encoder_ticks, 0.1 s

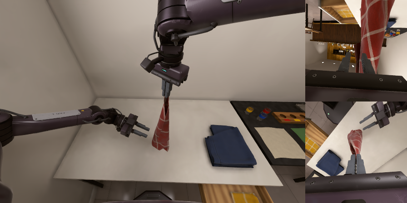R joints 153 12 -127 101 -58 56 -144, 445 -49 1372, 0 0 -100, 67 74 0, 2. L joints 79 49 -115 95 -13 51 47, 422 36 1116, -28 -91 -31, 96 -29 0, 28. Torso joints 934. Base. Head 0 46. Camera 137 2 1646, 69 0 -72, 0 -100 0
3783,2183,598,3194,1384,2682,412,2,2952,2608,744,3128,1896,2629,2578,28,934,0,0,2048,2049,2569

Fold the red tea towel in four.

3784,2182,598,3194,1384,2682,412,4,2937,2601,748,3142,1902,2603,2577,23,934,0,0,2048,2049,2570
